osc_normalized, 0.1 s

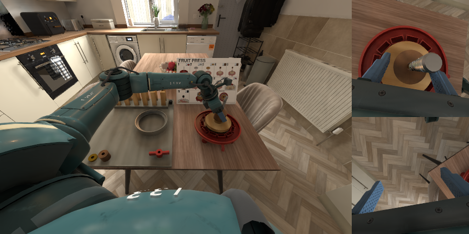R 327 -352 342, 0 0 -100, 0 100 0, 110. L 582 23 131, 25 -52 -82, -90 -43 0, 74. Base. Head 26 43. Camera 104 36 505, 66 32 -68, 43 -90 0

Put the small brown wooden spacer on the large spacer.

[0.000, 0.000, 0.000, 0.000, 0.000, 0.000, -1.00, -0.008, 0.017, 0.026, 0.000, 0.000, 0.000, -0.35, 0.000, 0.000, 0.000, 0.000, 0.000]
